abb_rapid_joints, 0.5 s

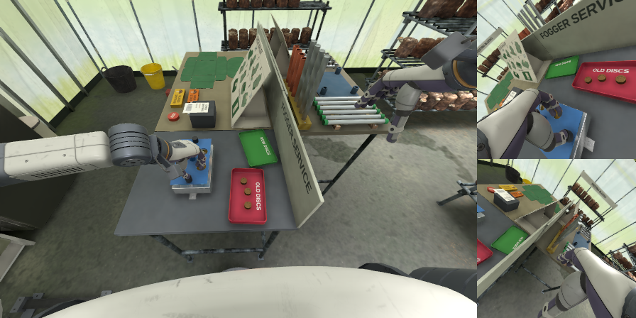R joints 98 89 -63 133 -92 89 -137, 396 -345 312, 0 0 -100, 100 0 0, 96, tips 15 -12 123, 21 106 124, 4 106 125, -13 107 122, -28 104 102. L joints 87 54 -98 130 58 -54 43, 443 104 107, 1 1 -100, -73 68 0, 35, tips 15 -21 124, 24 -71 125, 6 -71 125, -10 -40 66, -22 -39 60. Torso joints 632. Base. Head -6 52. Camera 122 -8 556, 61 -6 -79, -10 -99 0
T_ROB_R: MoveAbsJ [98.0,89.1,-63.2,132.5,-91.9,88.7,-136.6], vmax, fine, tool0;
T_ROB_R: g_MoveTo 96.0;
T_ROB_R: Set_thumb [14.9,-12.0,123.1];
T_ROB_R: Set_index [21.1,105.6,124.2];
T_ROB_R: Set_middle [3.9,106.3,125.3];
T_ROB_R: Set_ring [-12.6,106.7,121.6];
T_ROB_R: Set_little [-28.2,104.4,102.2];
T_ROB_L: MoveAbsJ [87.4,54.3,-97.6,130.2,58.1,-54.2,42.5], vmax, fine, tool0;
T_ROB_L: g_MoveTo 35.1;
T_ROB_L: Set_thumb [15.1,-21.2,123.9];
T_ROB_L: Set_index [23.9,-71.2,125.1];
T_ROB_L: Set_middle [6.3,-71.4,125.2];
T_ROB_L: Set_ring [-9.8,-40.2,65.8];
T_ROB_L: Set_little [-21.5,-39.2,59.6];
Set_torso [631.8];
Set_base [0.0,0.0,0.0];
Set_head [-5.9,52.1];

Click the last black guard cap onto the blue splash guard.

T_ROB_R: MoveAbsJ [97.9,88.6,-63.4,132.2,-92.1,88.7,-136.6], vmax, fine, tool0;
T_ROB_L: MoveAbsJ [86.4,54.4,-98.2,129.6,57.1,-53.2,42.3], vmax, fine, tool0;
T_ROB_L: g_MoveTo 33.0;
T_ROB_L: Set_thumb [14.9,-23.5,124.6];
T_ROB_L: Set_index [23.9,-71.1,125.2];
T_ROB_L: Set_middle [6.3,-72.0,125.3];
T_ROB_L: Set_ring [-9.8,-40.1,65.8];
T_ROB_L: Set_little [-21.1,-39.3,58.8];
